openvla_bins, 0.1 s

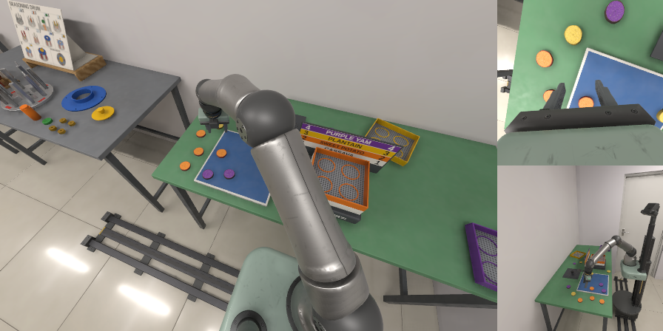R -132 -154 824, -1 36 93, 100 -4 3, 58. Base. Camera 687, 0 -56 -83

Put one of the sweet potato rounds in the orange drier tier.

113 122 137 131 124 123 135 128 128 128
